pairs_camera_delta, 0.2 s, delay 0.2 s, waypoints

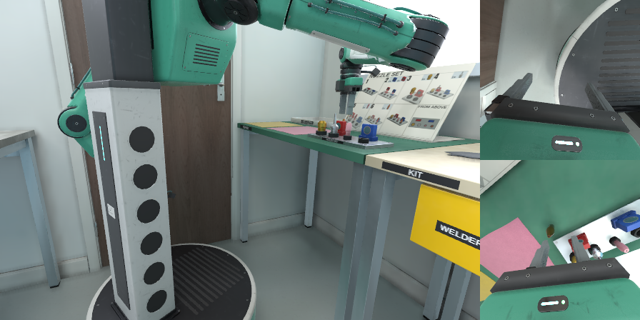R 411 -190 940, -1 97 24, 7 24 -97, 47. L -367 320 1093, 5 95 31, 58 22 -78, 110. Base. Camera 941, 1 -97 -24

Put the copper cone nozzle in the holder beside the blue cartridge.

R: position x=+8 y=-2 z=+24 rotation rx=+0.2 ry=+0.1 rz=-0.5 | L: position x=+0 y=+0 z=+0 rotation rx=+0.0 ry=+0.0 rz=-0.1 | base forward=+0 left=+0 turn_left=+0.0
